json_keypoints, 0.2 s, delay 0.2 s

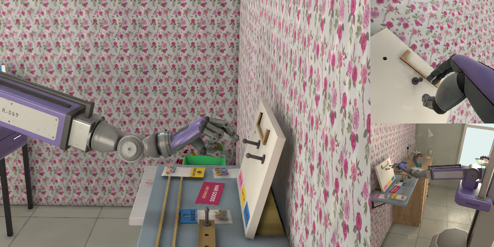R 769 15 169, 90 7 -43, 43 5 90, 30, tips 14 25 122, 24 69 123, 7 70 123, -9 31 78, -18 32 70. Base. Camera 905 -1092 552, -20 94 -28, 98 21 0
{"arm": {"points": [661.7, 6.4, 221.2, 758.8, 13.6, 146.8, 780.2, 16.2, 191.4], "thumb": [14.4, 25.2, 121.7], "index": [23.7, 69.2, 122.6], "middle": [6.9, 70.1, 123.2], "ring": [-8.7, 31.3, 78.2], "little": [-18.1, 31.9, 70.2]}, "base": [0.0, 0.0, 0.000]}

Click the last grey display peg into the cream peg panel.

{"arm": {"points": [666.9, -10.3, 232.2, 740.9, -18.7, 135.0, 773.5, -16.8, 172.1], "thumb": [14.6, 25.2, 121.7], "index": [23.6, 69.2, 122.6], "middle": [6.5, 70.3, 123.0], "ring": [-8.8, 30.9, 77.4], "little": [-17.8, 32.1, 70.5]}}
